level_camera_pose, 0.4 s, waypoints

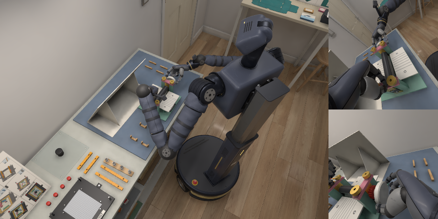R 91 1097 1002, -43 51 -75, -87 -1 49, 36, tips 11 16 124, 12 89 124, 6 45 63, -10 43 56, -22 42 51. L -26 1052 800, -2 100 0, -33 0 -95, 0, tips 12 -40 123, 19 -45 121, 6 -44 63, -10 -42 57, -22 -42 52. Base. Camera 1194, 3 82 57, 100 -4 0
R523774501457551425413499549036t500500500i500500500m500500500r500500500l500500500 L494763450498600500467500405000t500500500i500500500m500500500r500500500l500500500 B500500500

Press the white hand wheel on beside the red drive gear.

R523775502458551425413500548021t507542486i508448486r500499501 L493767450500600500467500406000t505483494i500504498m500499500r499498499l500500501
